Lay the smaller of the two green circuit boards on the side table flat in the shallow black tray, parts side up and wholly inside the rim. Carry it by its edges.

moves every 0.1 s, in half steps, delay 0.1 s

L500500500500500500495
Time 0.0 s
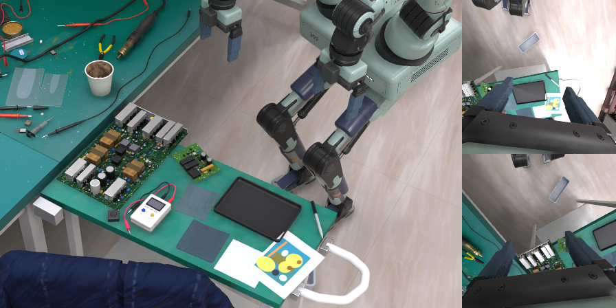C546 R513798620500600500564500423094e547734687 L577786563500600500564500424094e632726614

L492504501498504501500
L480510504496510502500
L463518509494520502500
L447524514491530504500
L434530518489538505500
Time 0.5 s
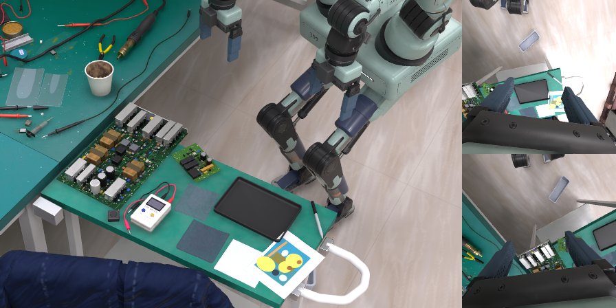C546 R513798620500600500564500423094e547734687 L574788564499600498560499420089e631726613

L424536520488542507500
L419540519488546507500
L415542521489548509500
L415542521487548510500
L415544521488548512500
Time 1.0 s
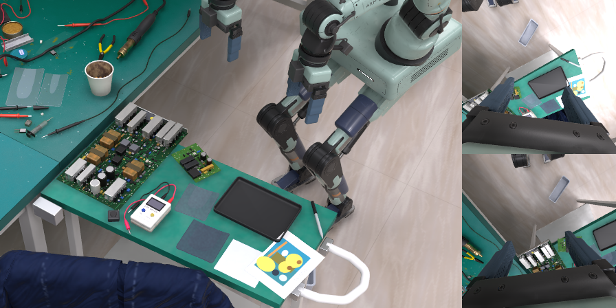C546 R513798620500600500564500423094e547734687 L559795567493599492533494406089e626728613

L414542522488548512500
L413542520490548513500
L411544521490548513500
L411544521493548514500
L412546522493548514500
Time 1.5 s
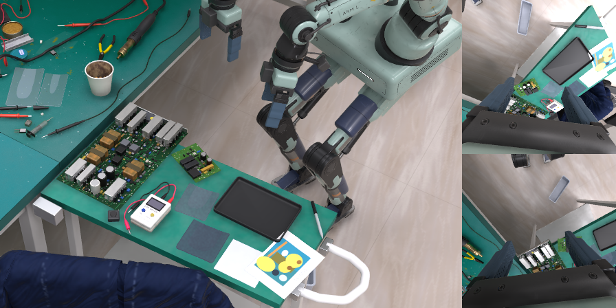C546 R513798620500600500564500423094e547734687 L543803571483598488505489401089e619732611

L414546522493550514500
L416548523494550516500
L416548523496550515500
L419550524496548517500
L419550524498548516500
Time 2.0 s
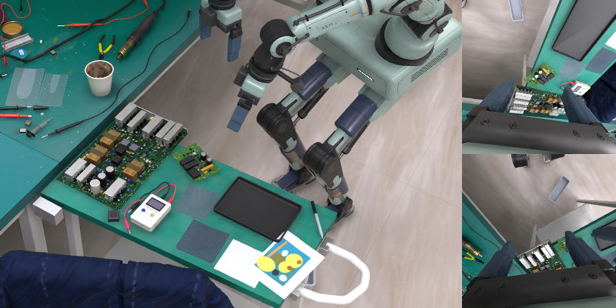C546 R513798620500600500564500423094e547734687 L526812576470595492473484405089e611739607

L421552523498548516500
L422552522498550516500
L426556521500550515500
L429558522501550517500
L434560519502548514500
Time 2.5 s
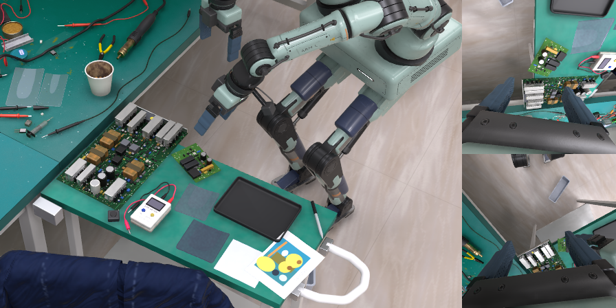C546 R513798620500600500564500423094e547734687 L509824581459591505442478422089e603752603

L442562518502546514500
L458556514503538512500
L473550509502530510500
L486534504501520508500
hold
